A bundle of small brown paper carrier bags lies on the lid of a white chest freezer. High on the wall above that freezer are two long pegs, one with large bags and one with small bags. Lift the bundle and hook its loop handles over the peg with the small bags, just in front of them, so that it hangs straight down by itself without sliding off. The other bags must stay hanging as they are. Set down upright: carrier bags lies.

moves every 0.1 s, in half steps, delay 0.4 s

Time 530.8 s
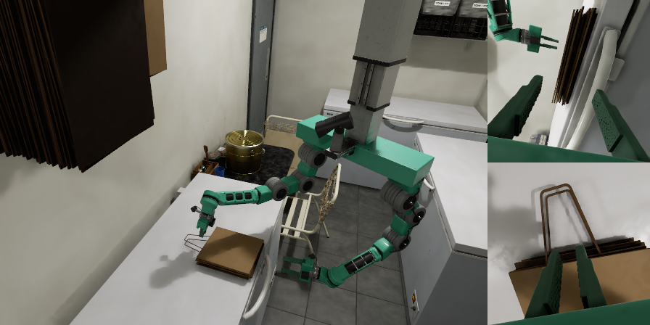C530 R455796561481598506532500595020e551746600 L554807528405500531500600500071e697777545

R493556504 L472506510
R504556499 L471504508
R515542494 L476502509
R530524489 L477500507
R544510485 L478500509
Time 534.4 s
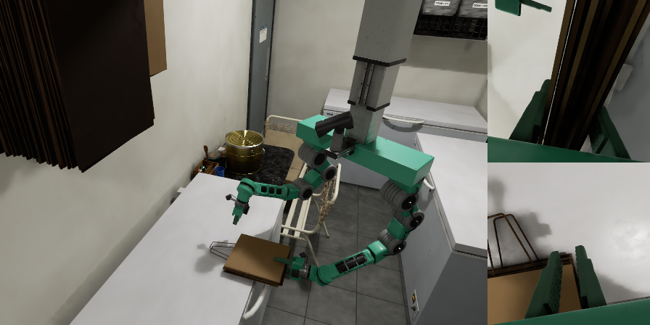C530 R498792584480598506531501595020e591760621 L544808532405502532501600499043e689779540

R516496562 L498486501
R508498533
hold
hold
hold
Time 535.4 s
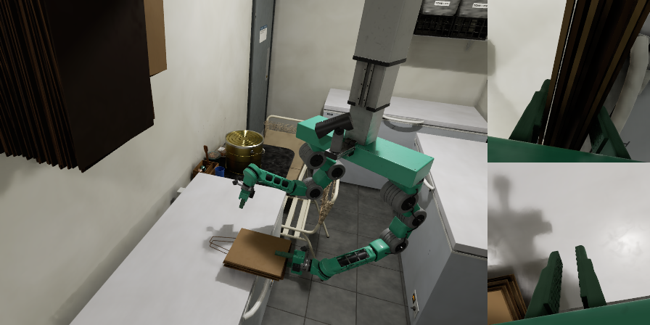C530 R506790613480598507531500595020e605762626 L544798532405502532502600499043e691778541

L500494500 E596389
E615367
E622358
E617364
E600384
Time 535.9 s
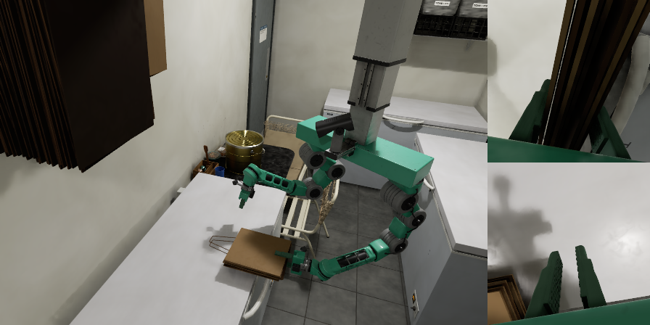C530 R505790613480598507532500595020e605762626 L543798532405501532500600500043e691778541

E573416
L500494500502500505500
hold
hold
hold
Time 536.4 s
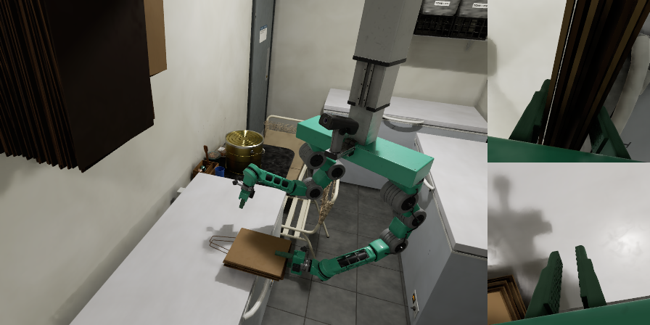C530 R506790613480598507532500595020e605762626 L544798532405501532500600500043e691778541

hold
hold
hold
L493480493498498506500
L487462487496496507500
L479432474494490508500
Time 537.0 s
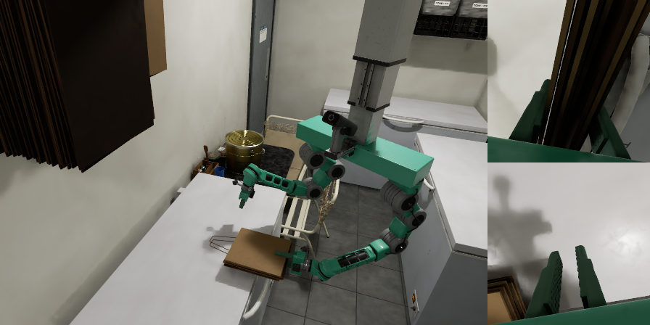C530 R505790613480598507532500595020e605762626 L544798532405500532500600500043e691778541

L474410464492486509500
L470382451490482512500
Re500502500 L468364443487478516500e482474495
L471354438490476519500
L477350437492476523500
L482352436493476524500
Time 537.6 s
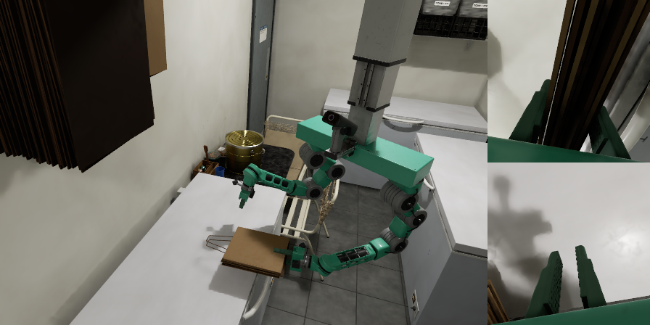C530 R506790613480598507532500595020e605762626 L540788527403501525500600495043e691777541

L486346434494474527500
L492344435497476529500
L499346437498478532500
L504342436497478534500
L509342436499478535500
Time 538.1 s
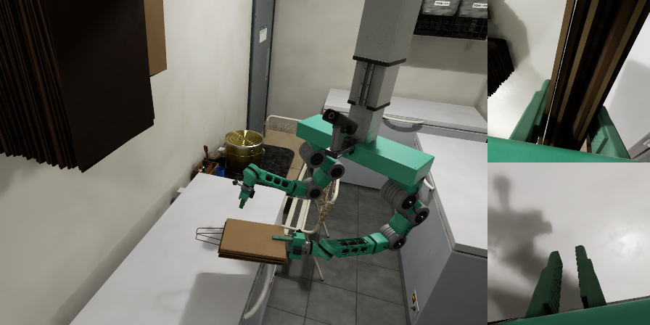C530 R506790613480598507532500595020e605762626 L534755512401491505490598484043e686771539

L512342438497480537500
L517344442499482538500
L521344442498484539500
L527340444498484539500
L531342449496486538500
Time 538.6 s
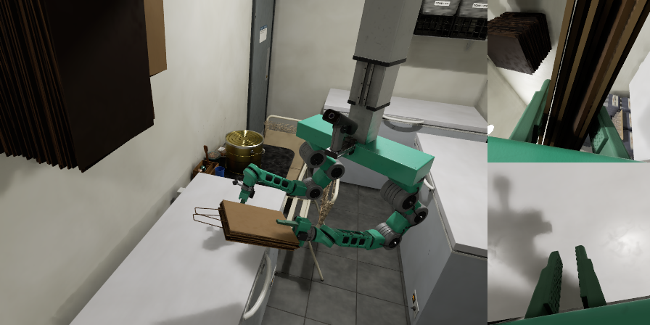C530 R506790613480598507532500595020e605762626 L534718496406468485472593479043e678767536

L535344451496488538500
L540346454494490539500
L544344455492490541500
L549346458492492541500
L552348460492492538500
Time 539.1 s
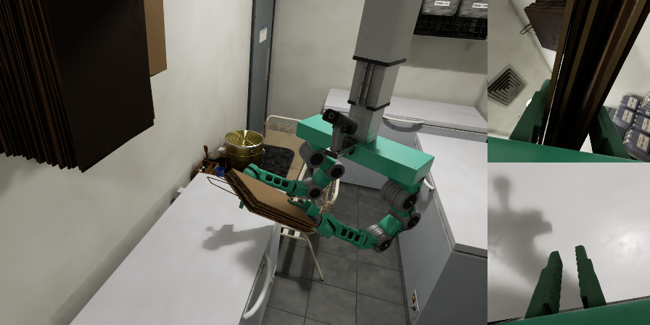C530 R505790613480598507532500595020e605762626 L540681481423442473449581472043e663766530

L555350467491494535500
L556356470490494534500
L554368476489496531500
L552378479488498528500
L553384485491498525500
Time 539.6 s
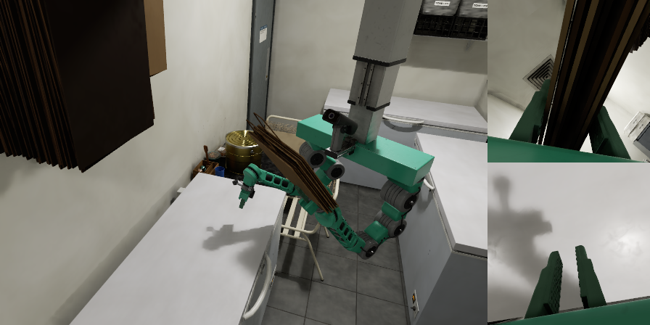C530 R505790613480598507532500595020e605762626 L551645470447420471429560464043e641765518

L549400487491498521500
L543412490491498518500
L537422491492500516500
L543416493491500518500
L548410493488498518500
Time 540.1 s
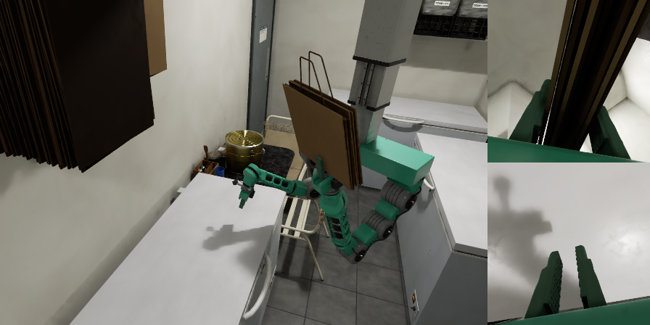C530 R505790613480598507532500595020e605762626 L564614464470408476418538458043e623755503

L555404493486498517500
L559394494485500519500
L568382492485500519500
L574378496485498519500
L570388499485498516500
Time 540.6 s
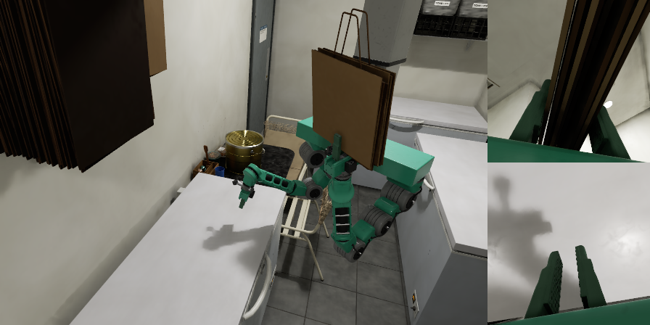C530 R505790613480598507532500595020e605762626 L574594461483403482414523454043e616743494

L554414497488498511500
L537438498493498507500
L523462498498500503500
L509482501499500502500
hold
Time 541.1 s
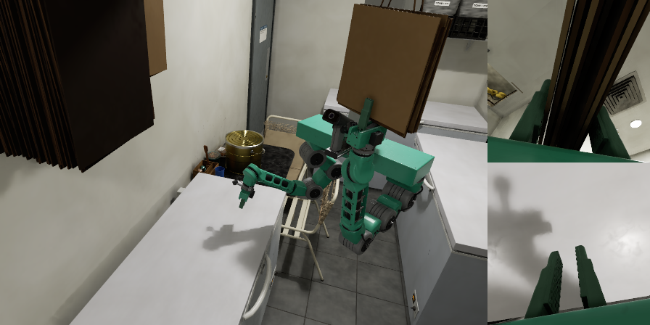C530 R505790613480598507531500595020e605762626 L591567460499400495413503452042e614720483

L500496500498500499500
L500496500498500496500
hold
hold
hold
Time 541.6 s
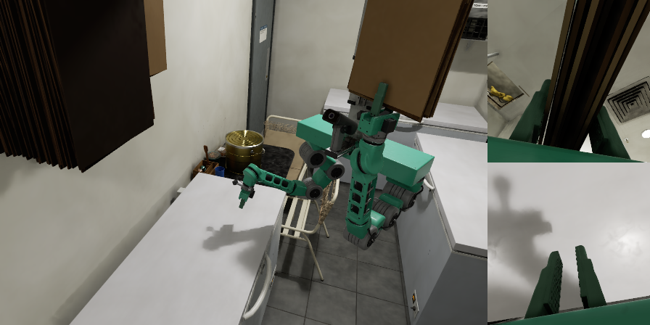C530 R505790613480598507532500595020e605762626 L596559460503400499413498451042e616712480

hold
B502498495
L500494500499500497500 B507494485
B512490473
L498496499500500500500 B517486461
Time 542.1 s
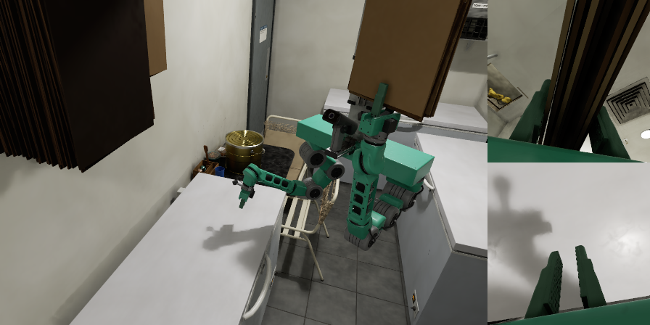C530 R505790613480598507532500595020e605762626 L596559460501400500413499451042e616713480

B521483452
B525479443
B529476434
B531473428
B533471423
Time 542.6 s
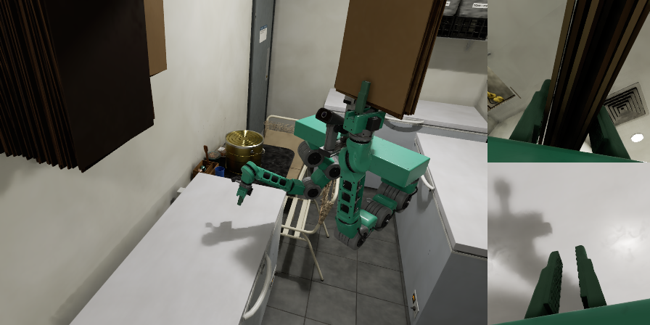C530 R503790622480598508538500592020e602762628 L582559463500400500410500457042e604713481

B534470420
B535470418
B535470419
B534470420
B533471423
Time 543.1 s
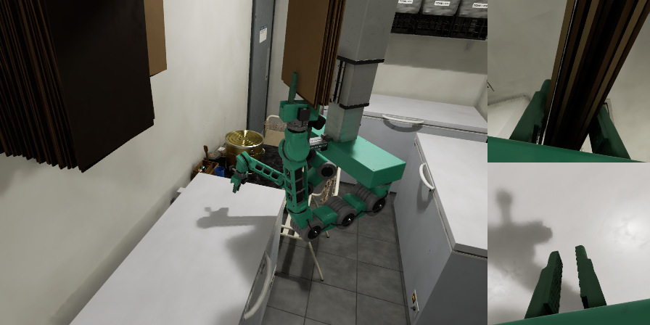C530 R497790654483598512559500581020e595762635 L536559480501400500402500480042e561713493

B531473427
L500496500 B528476434
B525479442
B522482451
B517486461
